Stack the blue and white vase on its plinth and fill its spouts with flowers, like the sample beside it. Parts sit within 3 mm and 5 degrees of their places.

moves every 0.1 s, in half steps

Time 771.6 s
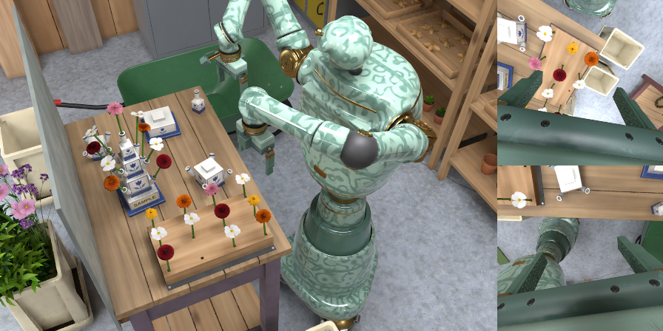C548 R473774579500600501438499579110e498705645 L492773499500600500562500421110e552722460

R500500500500500500496
R489510500499498502500e481516506 L502504505506498500500
R472528501497498503500e457538512 L506512513514494496500
R453550500496496505500e447548513 L508522520523490495500
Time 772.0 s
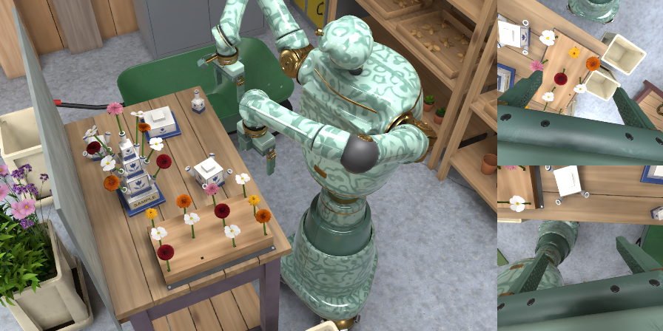C548 R469778579499600499438500578106e494709646 L492775501502600506564504423110e552724458

R436568501495494509500e444554510 L508528524532488494500
R433578497494494511500e442558507 L510530525538486494500
R436582496494492511500e445562506 L510528525538484494500
R441588494494492511500e449562501 L510526525536484494500
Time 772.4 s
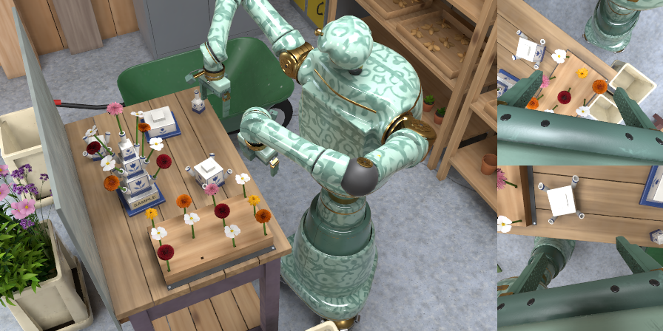C548 R456795578493600496433498575106e482721648 L494781506503595532572520433110e552735450

R449592488494494511500e451558495 L510526525536484494500
R468596478495496509500e451550483 L508524524538484494500
R487594466495498507500 L509522522538484494500
R502592454493502508500 L510524520536482494500
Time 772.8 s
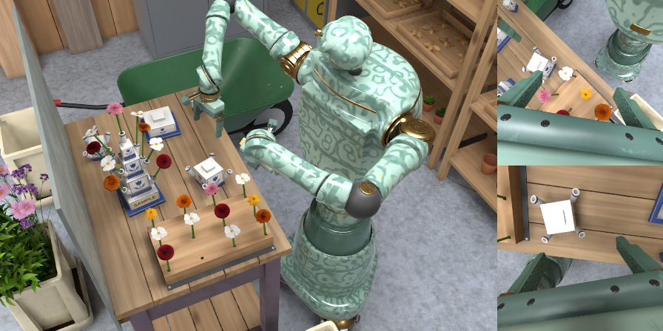C548 R450815573488599492432497573106e471731644 L496786511502583556580532450110e555749443

R514586441491506507500 L509522518536482496500
R518574438488510509500 L509522518536482496500
R513564441487512508500 L509520516536482494500
R505554455489508507500 L509520516536482494500
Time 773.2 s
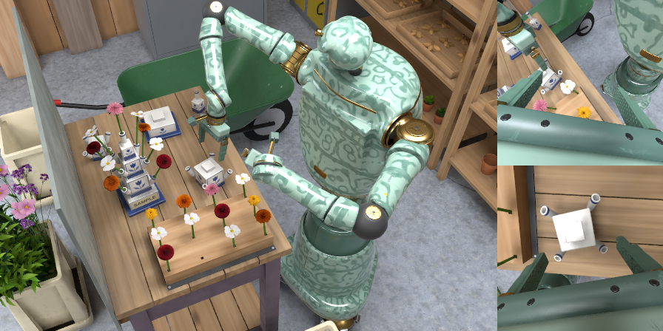C548 R452831561481597486437499578106e461733628 L497791515496565576587539470110e561764438

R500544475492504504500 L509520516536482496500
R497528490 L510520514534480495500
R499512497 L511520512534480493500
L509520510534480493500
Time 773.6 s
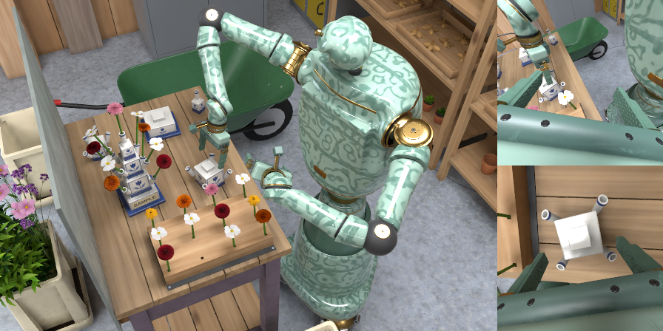C548 R451836559480597484438500579106e458736623 L499795518487545588591540493110e569779435

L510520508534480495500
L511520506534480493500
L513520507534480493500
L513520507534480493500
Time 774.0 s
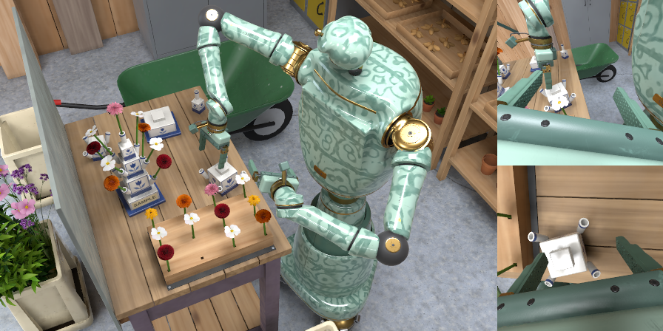C548 R451836559480597484438500579106e458736623 L501800519475523594593534516110e579792436

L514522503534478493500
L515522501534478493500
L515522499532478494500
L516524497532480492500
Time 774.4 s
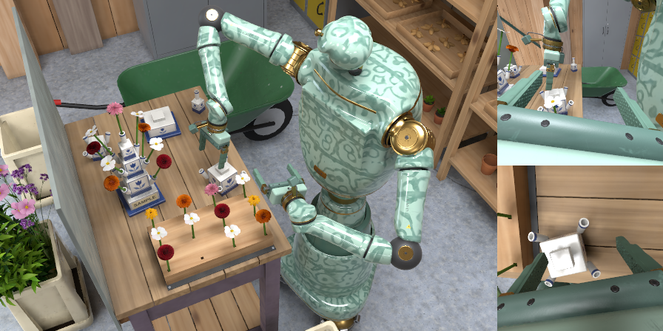C548 R451836559480597484438500579106e458736623 L504804519460502592590523538110e591805440

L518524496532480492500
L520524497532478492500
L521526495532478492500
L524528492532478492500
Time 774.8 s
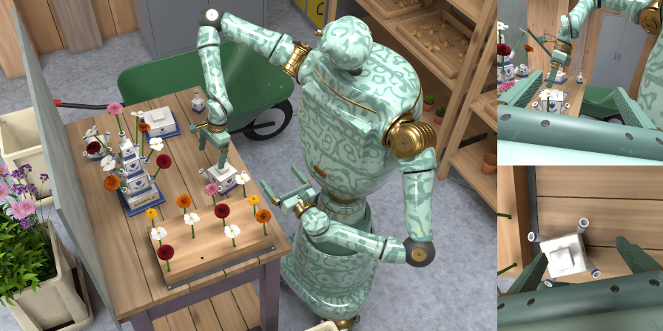C548 R451836559480597484438500579106e458736623 L507809518448486584584509553110e605816448

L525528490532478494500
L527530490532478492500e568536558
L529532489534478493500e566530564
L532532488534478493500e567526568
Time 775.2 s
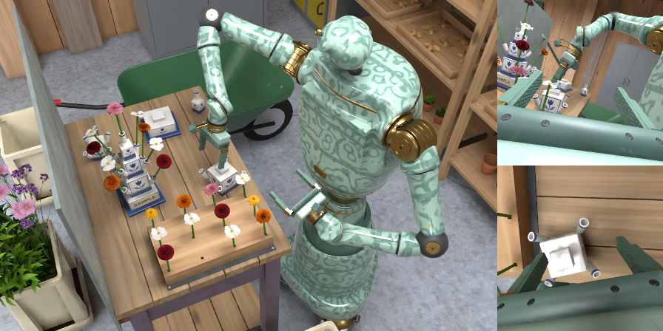C548 R451836559480597484438500579106e458736623 L514816515433468567573487567110e619824460

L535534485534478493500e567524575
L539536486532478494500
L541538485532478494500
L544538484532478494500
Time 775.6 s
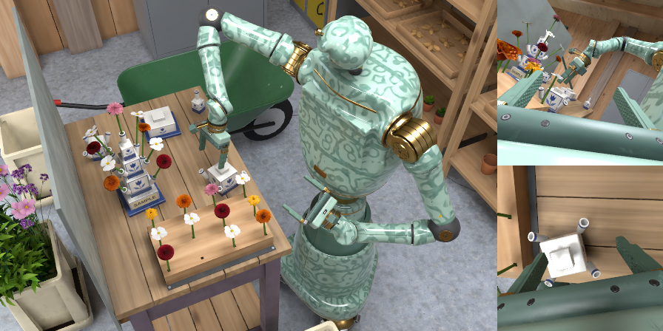C548 R451836559480597484438500579106e458736623 L522824511422458547561467573110e633828476

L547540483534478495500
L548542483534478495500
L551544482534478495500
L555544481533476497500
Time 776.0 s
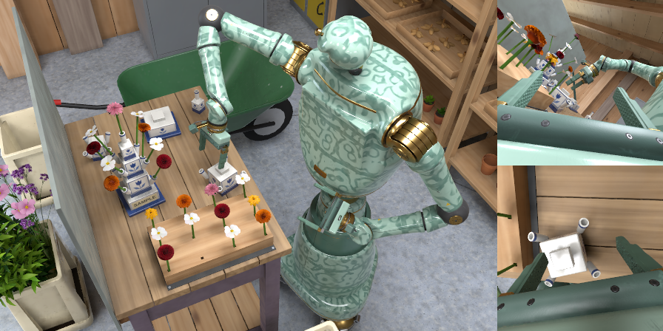C548 R451836559480597484438500579106e458736623 L532834507414453522547448571110e644827491

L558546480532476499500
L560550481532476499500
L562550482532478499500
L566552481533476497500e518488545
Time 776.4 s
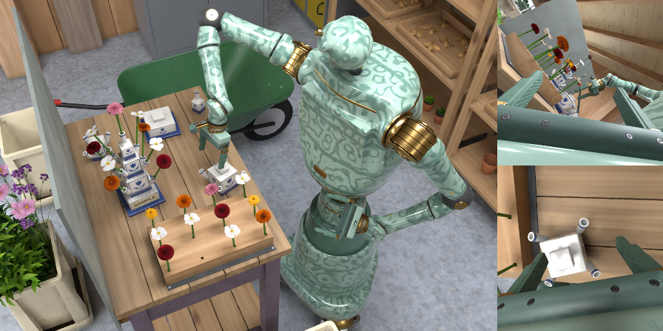C548 R451836559480597484438500579106e458736623 L546845502412453496534431564110e650824503

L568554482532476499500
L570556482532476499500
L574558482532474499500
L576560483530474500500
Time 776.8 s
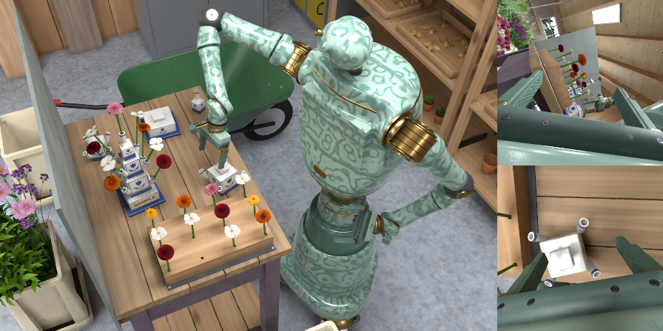C548 R451836559480597484438500579106e458736623 L559855499414458472523418553110e652821512

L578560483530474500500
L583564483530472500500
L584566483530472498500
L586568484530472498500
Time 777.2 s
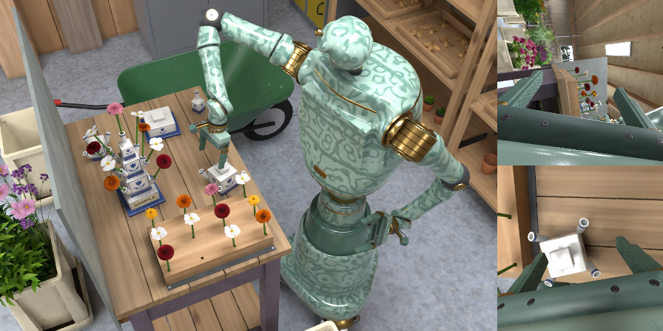C548 R451836559480597484438500579106e458736623 L577869495421467448513408538110e651821520

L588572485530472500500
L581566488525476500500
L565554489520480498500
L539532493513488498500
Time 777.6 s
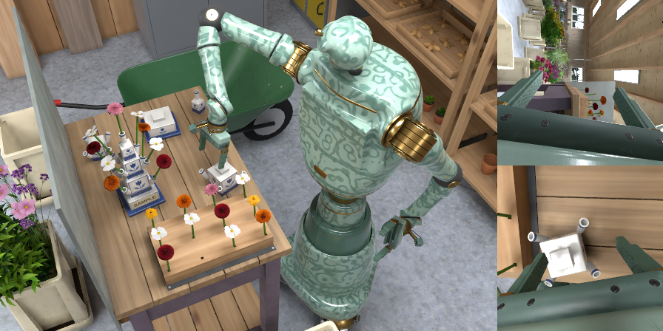C548 R451836559480597484438500579106e458736623 L595883492431479430506403523110e647823524

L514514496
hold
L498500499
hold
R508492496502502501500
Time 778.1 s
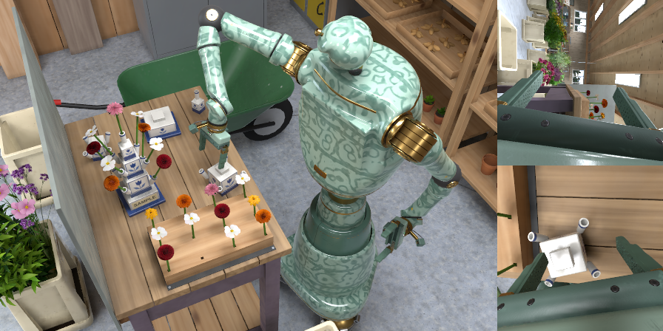C548 R451836559480597484438500579106e458736623 L597885492433481428505402520110e646823525

R518482491505506498500
R523480489509506493500
R522486493514502484500
R521492495513498481500
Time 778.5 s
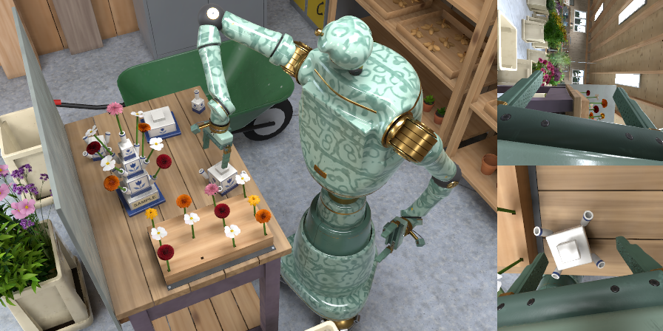C548 R455833558485598491441498580106e458731617 L596885492433481428506402520110e646823525

R523494495508494484500
R530496500500492494500
R537494503491492507500
R535498504488496517500
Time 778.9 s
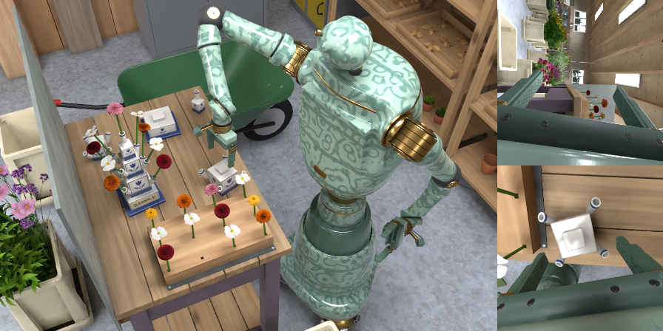C548 R460832557491599493437500578106e459729616 L596885492433481428505402520110e646823525

R523502500487498519500
R510512495489500513500
R500524494494500506500
R495524496
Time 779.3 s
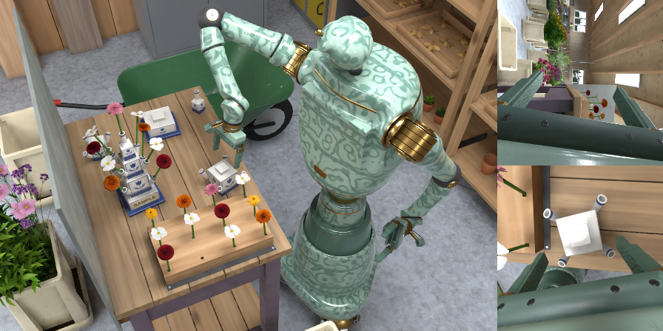C548 R464834557480597484436500577106e457733616 L596885492433481428505402520110e646823525

R497512497
hold
hold
R500504500
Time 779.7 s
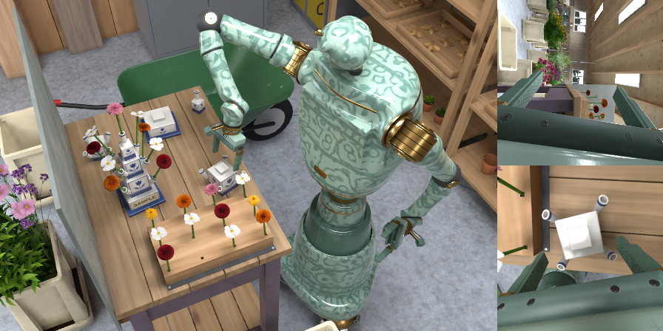C548 R464836556480597484436500577106e457734615 L596885492433481428505402520110e646823525

R494524498
R487546493
R484564490
R485570488
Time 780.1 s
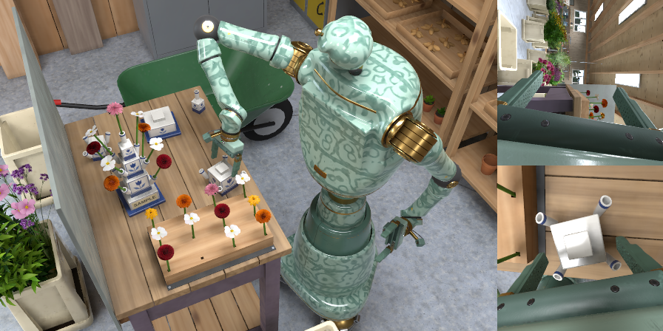C548 R462842555480597484436500577106e454740611 L596885492433481428505402520110e646823525

R488558492
R492540493
R497520497
hold
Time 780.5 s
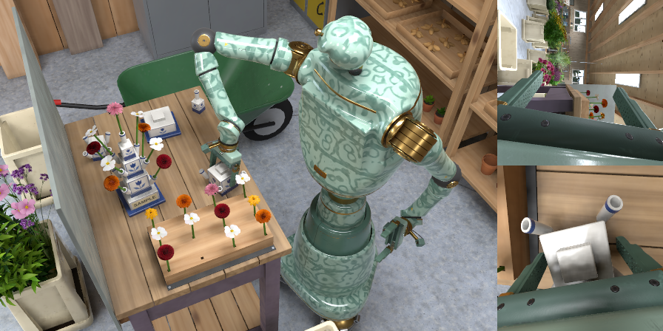C548 R460854553480597484436500577106e452747607 L596885492433481428505402520110e646823525

hold
R500498500500500500460
R500498500500500500460
R500500500500500500460
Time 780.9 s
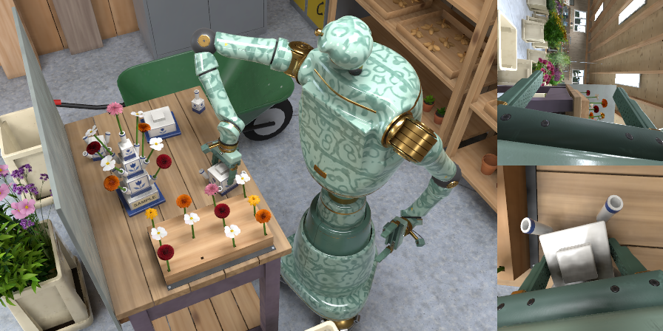C548 R460854553480597484436500577078e452747607 L596885492433481428505402520110e646823525

R500500500500500500490
R500500500500500500490
R500500500500500500490
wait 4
R500476500
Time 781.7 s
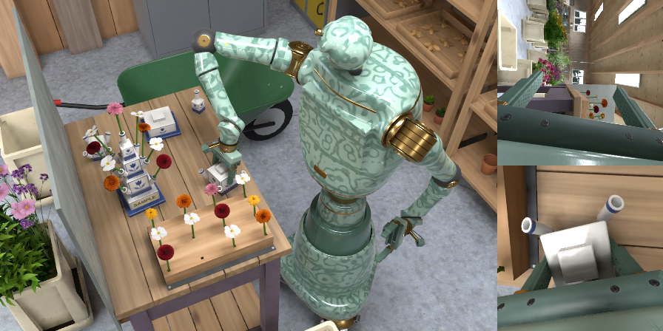C548 R460854553480597484436499577078e452747607 L596885492433481428505402520110e646823525

R497450503500502500500
R486426514503512499500e520442535
R477412530508520496500
R460410547508522496500
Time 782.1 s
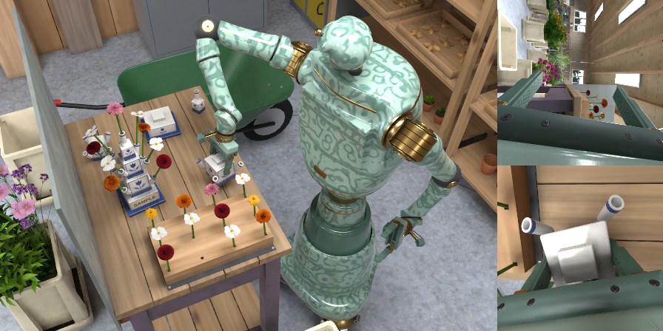C548 R457840557480597488442499581078e455736614 L596885492433481428505402520110e646823524

R449418560505522498500
R443426571503522499500
R442432575502520501500e548488598
R442440579501516503500e549506600
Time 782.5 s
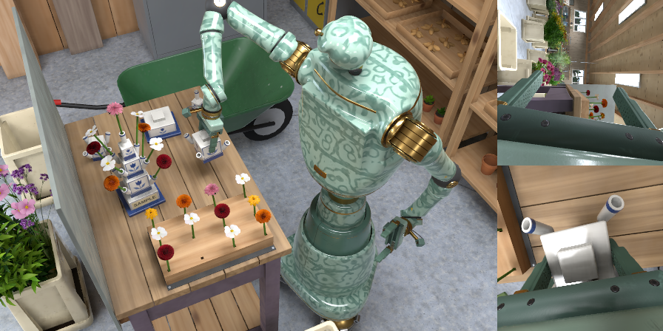C548 R448827569481598492453498588078e465728633 L596885492433481428506402520110e646823524

R440448585499514504500e553516595
R441456589496512505500e558520588
R440464591494510504500e558518576
R439474593494506504500e553506555
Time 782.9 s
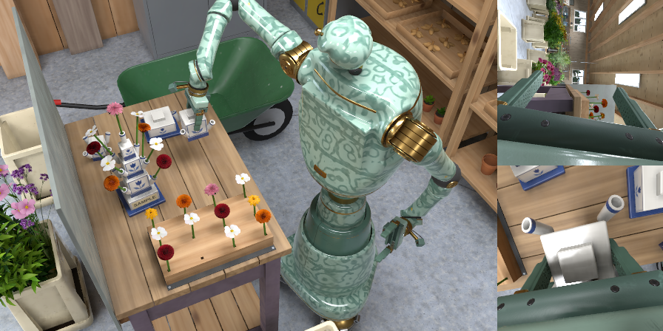C548 R434816589478597491463500593078e477732652 L596885492433481428505402520110e646823524

R437482594496504505500
R432490595495504507500
R430500594496502505500
R431510592499502504500
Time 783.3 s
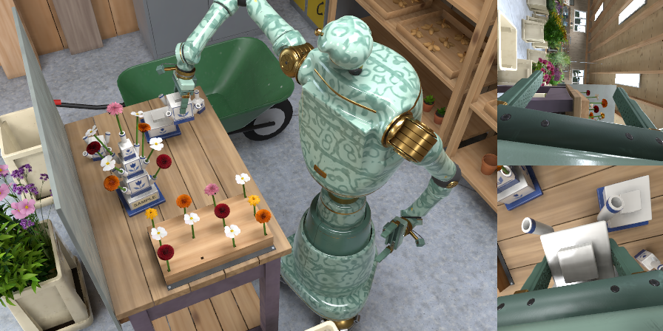C548 R421815608475596488464503593078e485734659 L596885492433481428505402520110e646823524

R431518588499500504500
R428528583
R428538576502502501500
R434546561505502498500
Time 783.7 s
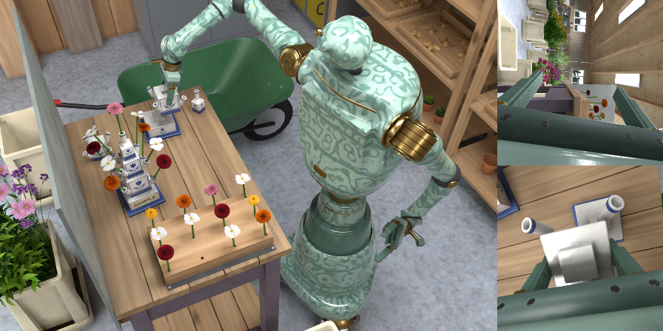C548 R406821626474596487464503593078e482743661 L596885492433481428505402520110e646823524

R443552546505502498500
R462550525504502499500
R478540507
R492520499502502501500
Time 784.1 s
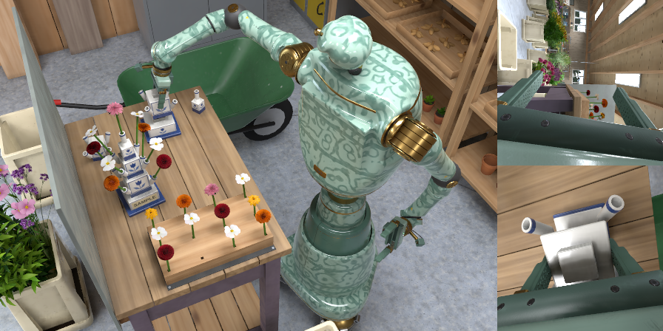C548 R397832632476597490465501594078e476758659 L596884492433481428505402520110e646823524

hold
R500496500
hold
R501498498
R493500495
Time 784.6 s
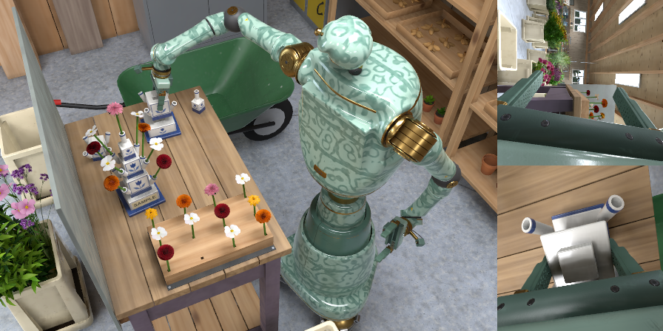C548 R397833632476597490466501594078e476759659 L596885492433481428505402520110e646823525

R487502493502500501500
R487504495
R493506495
hold
